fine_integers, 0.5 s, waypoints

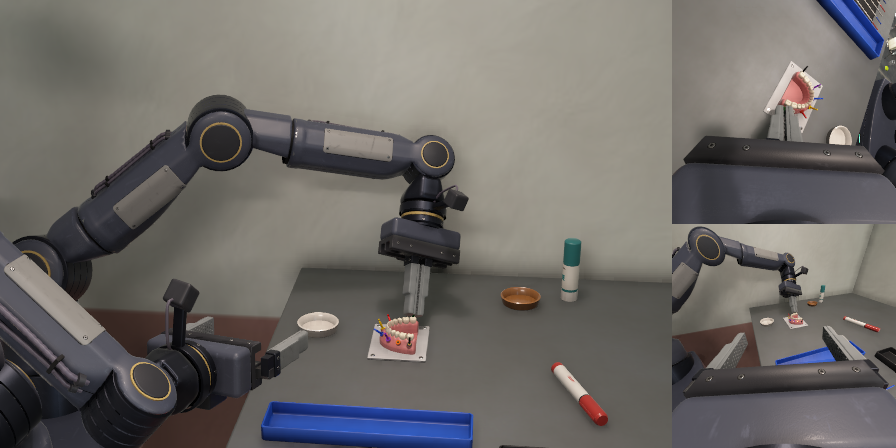R 375 -208 1006, 49 86 -14, 87 -49 6, 110. L 600 93 885, -17 -60 -78, -92 -19 34, 2. Camera 406 -1247 1537, 6 93 -36, 100 -7 -1
37452,-20844,100599,-16935,-10509,-15194,11000,60021,9288,88450,20182,-14691,3065,178

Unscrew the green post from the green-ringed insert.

37429,-20843,100603,-16931,-10516,-15205,11000,60001,9310,88492,24587,-3115,-1282,1179
